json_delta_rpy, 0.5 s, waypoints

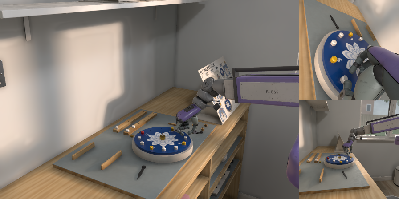R 576 -89 70, 0 0 -100, 65 76 0, 3, tips 18 32 104, 19 64 105, 7 35 82, -8 31 74, -18 32 66. Base. Camera 69 958 650, 52 -79 -34, -83 -55 1

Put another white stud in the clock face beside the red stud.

{"arm": {"position": {"x": 86.0, "y": -3.0, "z": 30.0}, "rotation": {"roll": -0.1, "pitch": -0.2, "yaw": -0.1}, "thumb": {"thumb_x": -0.1, "thumb_y": -0.1, "thumb_z": 0.0}, "index": {"index_x": -1.0, "index_y": 0.1, "index_z": 0.0}, "middle": {"middle_x": -1.0, "middle_y": 1.0, "middle_z": 4.0}, "ring": {"ring_x": -1.0, "ring_y": 1.0, "ring_z": 3.0}, "little": {"little_x": 0.0, "little_y": 1.0, "little_z": 3.0}}, "base": {"forward": -0.1, "left": 0.0, "turn_left": 0.0}}
